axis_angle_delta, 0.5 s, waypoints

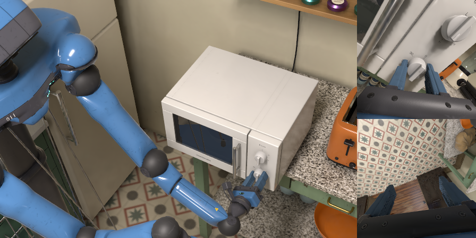R 677 -37 1103, 48 14 -87, 6 98 19, 94. L 624 402 1007, 0 100 0, 87 0 50, 39. Camera 1020 -563 2429, -41 55 -73, 85 52 -8

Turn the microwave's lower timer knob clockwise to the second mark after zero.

right position: 0.0 0.0 -0.1
left position: -0.1 0.0 -0.1; rotation: -0.01 1.00 0.00 19.5; gripper: 2.9
